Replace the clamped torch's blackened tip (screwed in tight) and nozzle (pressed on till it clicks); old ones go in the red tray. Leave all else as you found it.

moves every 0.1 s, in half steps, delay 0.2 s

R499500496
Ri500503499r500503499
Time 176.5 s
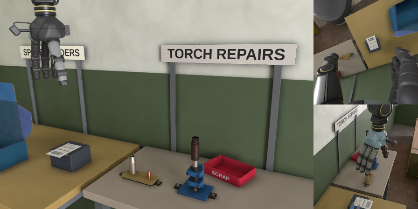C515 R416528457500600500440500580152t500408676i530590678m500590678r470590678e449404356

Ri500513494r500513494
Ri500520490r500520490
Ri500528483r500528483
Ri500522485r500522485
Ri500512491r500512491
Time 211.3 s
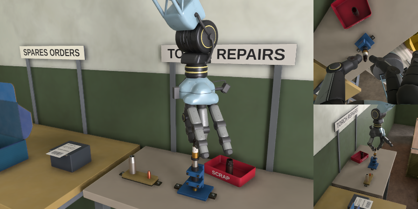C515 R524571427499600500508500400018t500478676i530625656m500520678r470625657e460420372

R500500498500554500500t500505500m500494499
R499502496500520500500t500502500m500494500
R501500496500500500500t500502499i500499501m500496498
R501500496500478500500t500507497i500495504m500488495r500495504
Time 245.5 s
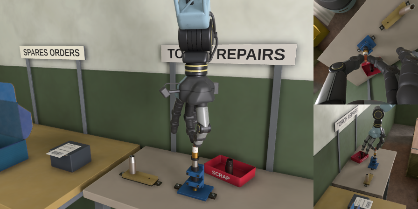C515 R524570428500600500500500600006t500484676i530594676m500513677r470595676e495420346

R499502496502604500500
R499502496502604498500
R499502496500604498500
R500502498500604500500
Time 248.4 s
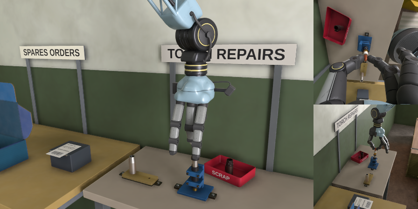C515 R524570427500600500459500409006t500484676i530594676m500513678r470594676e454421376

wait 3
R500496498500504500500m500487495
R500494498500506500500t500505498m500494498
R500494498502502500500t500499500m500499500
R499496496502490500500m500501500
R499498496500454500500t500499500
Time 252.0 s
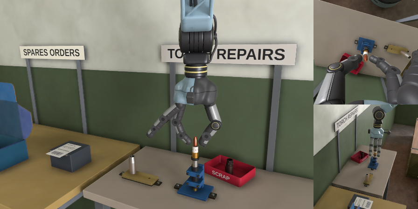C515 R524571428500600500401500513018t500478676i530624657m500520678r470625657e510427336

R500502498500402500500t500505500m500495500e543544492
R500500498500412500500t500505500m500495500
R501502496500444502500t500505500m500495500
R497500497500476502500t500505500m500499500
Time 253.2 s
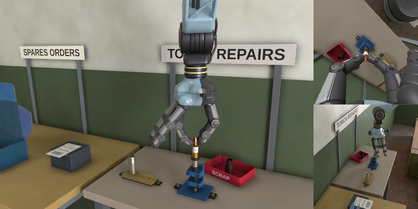C515 R524571428500600500400500504006t500484676i530614665m500514678r470615665e511428335

R499498496500600500500i500492505r500492505e465492543
R499498496500600500500i500493504r500494504
R499498496500602500500i500492504r500493504
R499498496500604498500
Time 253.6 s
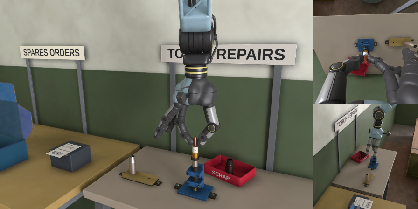C515 R524571428500600500434499575006t500484675i530604672m500514678r470605672e503424341

R499500496500604498500i500494503r500498501
R499498496500602500500i500494502r500498501
R497498497500602500500
R499498496500604500500
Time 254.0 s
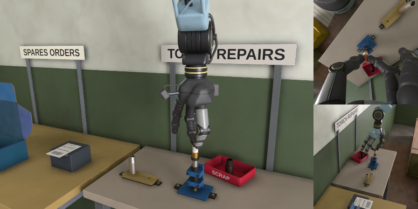C515 R524571428500600500503500600006t500484675i530596676m500514678r470601674e494420347

R497498497500604498500
R499498496500604498500
R500498498500606500500r500498501
R500498498500608500500e465506543
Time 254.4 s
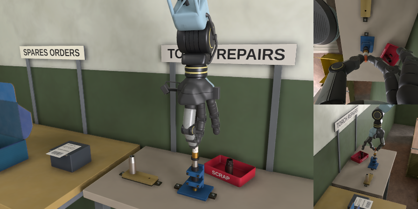C515 R524571427500600500563500577007t500484675i530594676m500514678r470600675e485418354

R498498498500608500500
R499498496500608498500
R500498498500608498500
R500498498502608498500
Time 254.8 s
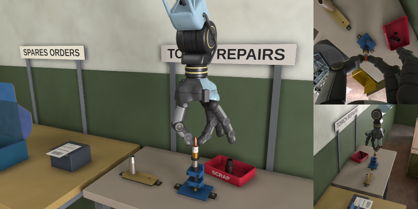C515 R524571427500600500599500510006t500484675i530594676m500514678r470598675e478417360

R500498498502608500500
R499498496500608500500
R500498498500608500500
R500498498500608498500
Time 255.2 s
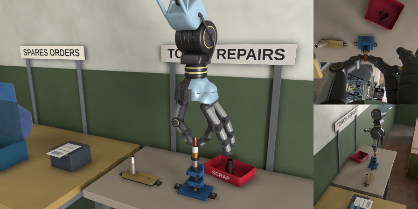C515 R524571427500600500578501437006t500484675i530594676m500514678r470598675e469418366

R499498496500606498500
R500498498500606500500
R499498496500604500500
R499498496500602500500
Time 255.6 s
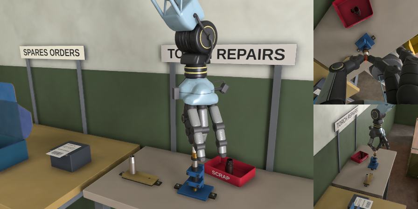C515 R524572428500600500512500401006t500484675i530594676m500514678r470598675e460420373

R499498496500576498500
R500498498500538498500
hold
hold
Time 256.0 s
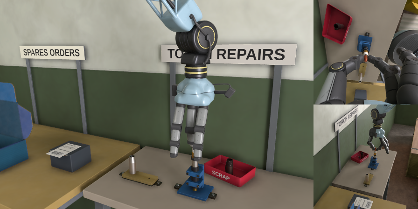C515 R524572428500600500459500409006t500484675i530594676m500514678r470598675e454422378

hold
hold
R501496496
hold
R499496496
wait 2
R499496496502504500500t500507498m500491496
R499496496502506500500t500502499m500497499
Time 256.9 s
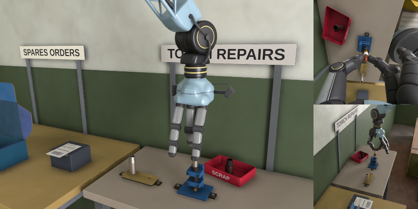C515 R524572428500600500459500409006t500484675i530594676m500514678r470598675e454422378

R499496496500502500500t500499500m500501500
R500496498500488500500
R500498498500454502500m500501500
R501498496500418502500t500499499
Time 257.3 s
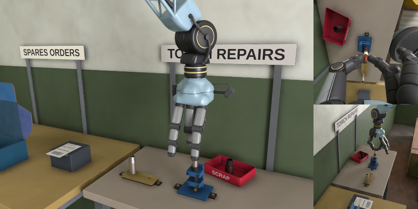C515 R524571428500600500460500408010t500482676i530594676m500515678r470598675e454422377

R501500496500400500500t500496499i500504498m500504499r500503498e541498480
R499500496500396500500
R498502498500396500500t500497500i500510496m500503500r500508495
R500500498500396502500i500514493r500515491
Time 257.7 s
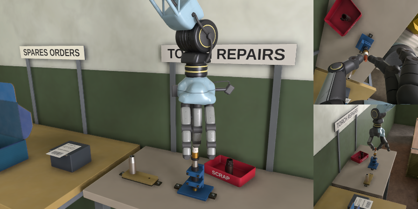C515 R524571427500600500514500401013t500480675i530596675m500517678r470599675e462419371

R499500496500396502500i500519488r500516490
R501500496500394502500t500500501i500516489r500515489
R499502496500392502500i500513491r500511491
R500500498500392502500i500508494
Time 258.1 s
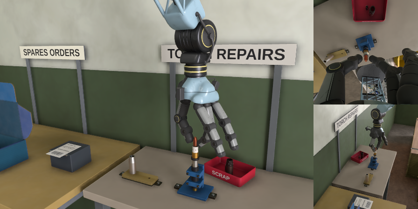C515 R524571427500600500584500446018t500479675i530615664m500519678r470617664e470418365

R500500498502392500500i500505496
R502500498502392500500r500502498
R499500496500392502500
R499500496498392502500r500501499
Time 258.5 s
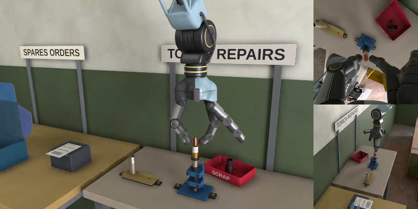C515 R524571428501600500599499511018t500479676i530624658m500519678r470623658e478417359

R501500496500392500500
R500502498500394500500
R500502498500396502500
R500502498500398502500e549524483
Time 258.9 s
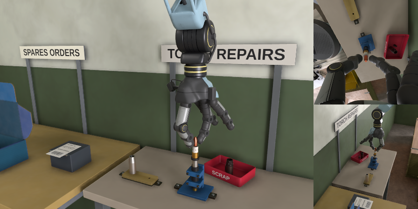C515 R524571428501600500562500578018t500479676i530625657m500519678r470624657e486418353

R501500496500398502500
R501500496500396500500
R500500498500396500500
R500502498500398502500
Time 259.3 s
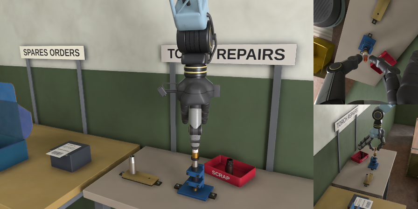C515 R524571428500600500493500600017t500479676i530625657m500519678r470624657e495420346

R501500496500398502500
R501500496500398500500
R497502497500398500500
R500502498500400500500
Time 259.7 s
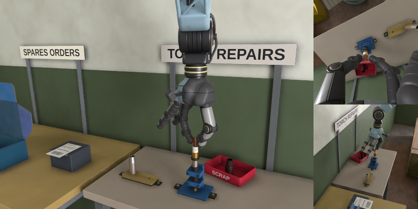C515 R524571428500600500427500568017t500479676i530625657m500519678r470624657e504424340

R502500498500402502500
R500500498500402502500t500501500e547542489
R500500498500402500500t500504500m500496500
R500502498500402500500t500505500m500495500
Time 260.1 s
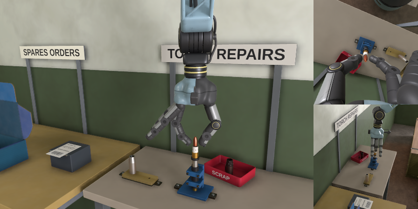C515 R524571428500600500400500494017t500479676i530625657m500519678r470624657e512429334

R500502498500414500500t500505500m500495500
R500500498500446500500t500505500m500495500
R499500496t500501499m500498499
R499500496500500500500t500504498i500499501m500493497r500498502
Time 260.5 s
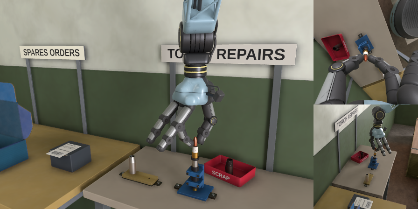C515 R524571428500600500419500442009t500483676i530625657m500516678r470624657e518434330

R499502496502520500500t500508497i500495505m500488495r500494505
R500500498502554500500t500510496i500491508m500486494r500493506
R499498496500584500500i500491507r500492506e474490537
R500500498500596500500t500510496i500492506m500486494r500492506
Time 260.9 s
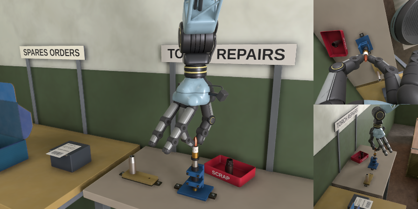C515 R524571428500600500415500447007t500484676i530622660m500514678r470621660e517432331

R499498496500598500500i500492506r500492506
R499498496500600500500i500492505r500492505
R499500496500600500500i500492505r500492505
R499498496502600500500r500492505
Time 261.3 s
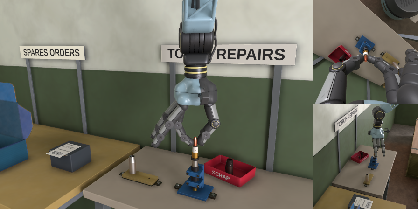C515 R524571428500600500401500512006t500484676i530612668m500513678r470612667e509427336

R499498496500600498500i500493504r500492505
R499498496500602500500r500492504
R499498496500604500500i500495503r500493503
R497498497500604500500
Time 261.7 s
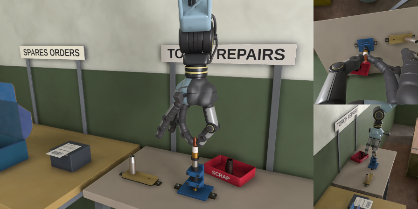C515 R524571428500600500434500575006t500484676i530603673m500513678r470602673e501423343

R497498497500604498500i500498501r500496502
R497498497500604498500
R497498497500602500500e465500543
R498498498500602500500
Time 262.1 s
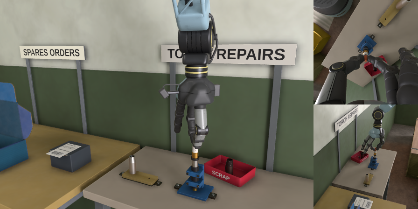C515 R524571428500600500503500600006t500484676i530599675m500514678r470596676e492419349

R499498496500604500500
R497498497500606498500
R498498498502608498500
R498498498502608498500
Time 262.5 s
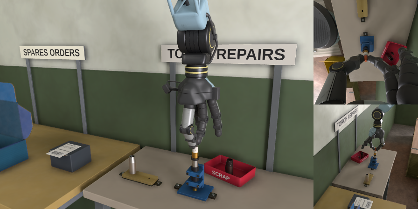C515 R524571427500600500570500571006t500484676i530599675m500514678r470594677e484418355

R498498498500608500500
R500498498500608500500
R500498498500610500500
R500498498500610500500
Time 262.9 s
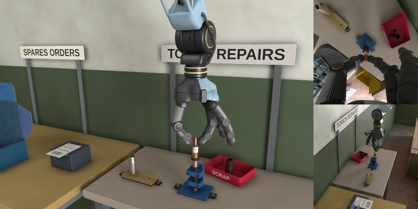C515 R524571427500600500600500501006t500484676i530599675m500514678r470594677e475417361

R500498498500608500500
R500498498500608498500e458516542
R500498498500608498500
R500498498500606498500
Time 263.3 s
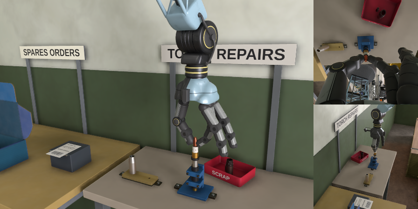C515 R524571428499600500571500430006t500484676i530599675m500514678r470594677e467418368

R500498498500604500500
R499498496500604500500
R501498496500602498500
R499498496500576498500
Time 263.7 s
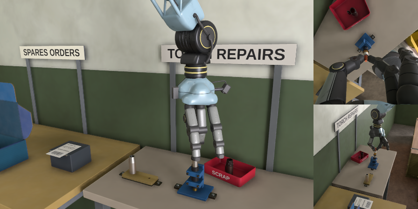C515 R524571428499600500502500400006t500485676i530599675m500514678r470594677e459420374

R499498496500538500500
hold
hold
R499496496500502498500t500507497i500499500m500490496
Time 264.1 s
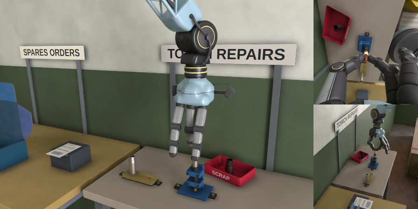C515 R524572428499600500459500409006t500484676i530599675m500514678r470594677e455422377

R499496496502506500500t500502499i500499500m500497499
R499498496502500500500t500499500i500501500m500501500
R501498496500488500500i500501500
R499498496500454500500t500499500m500501500
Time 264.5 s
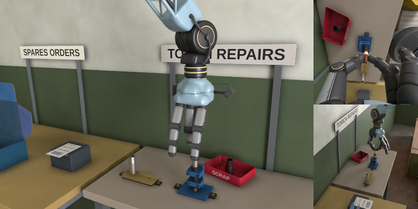C515 R524571428500600500457500410008t500483676i530598675m500514678r470594677e455422377

R500500498500418500500
R501500496500400500500t500497500m500503500
R501500496500396500500t500496499m500504499
R500500498500396502500t500497499m500502499
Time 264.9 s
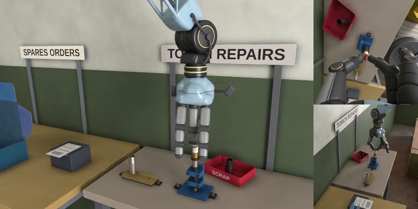C515 R524571428500600500496500400011t500482676i530599675m500516678r470594677e460420373

R499500496500396502500t500498500i500512492m500501500r500515492
R499500496500396500500i500519488r500517491
R499500496500394500500i500520487r500520488
R500500498500392502500i500514489r500516489
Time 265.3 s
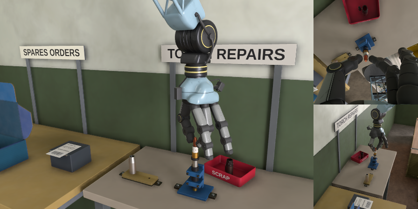C515 R524571427500600500565500424017t500479676i530604672m500519678r470601673e468418367

R502502498500392502500i500507494r500513490
R502502498500392502500i500505496
R499500496500392502500i500503497r500505496
R499500496500392502500i500504496e547514481
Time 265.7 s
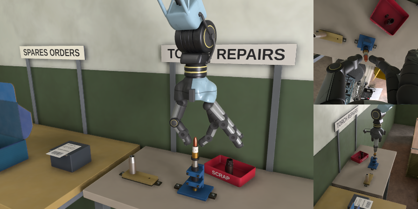C515 R524571428500600500600500491017t500478676i530619662m500519678r470621660e476417361

R499500496500392500500i500503497
R502500498500392500500
R500500498500394502500
R500502498500396502500
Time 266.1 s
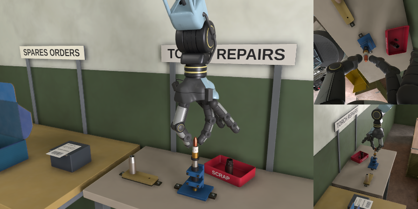C515 R524571428501600500577500564017t500478676i530624658m500519678r470625657e485418354

R501502496500396502500
R499500496500396502500
R501500496500398502500
R499500496500398500500
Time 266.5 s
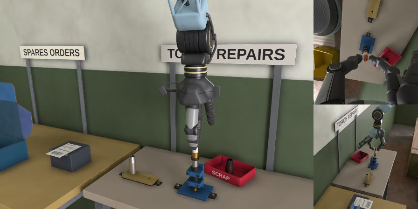C515 R524571428500600500511500599017t500478676i530624657m500519678r470625657e493420348

R500502498500396500500
R500500498500396500500e548532485
R502500498500398502500
R501502496500400502500
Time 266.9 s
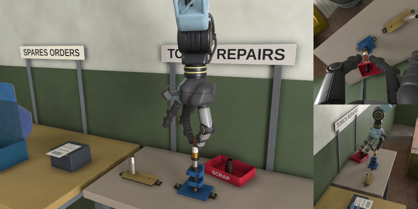C515 R524571428500600500440501580017t500478676i530624657m500519678r470625657e502423342

R500502498500400502500
R498502498500402500500m500501500
R502500498500402500500m500500501
R499500496500402500500t500504500m500497500
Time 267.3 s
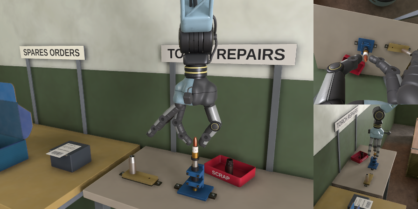C515 R524571428500600500402500520017t500478676i530624657m500519678r470625657e510428336

R500500498500402502500t500505500m500495500
R500502498500414502500t500505500m500494500
R502502498500448500500t500505500m500495500
R499500496500480500500t500505500m500499500
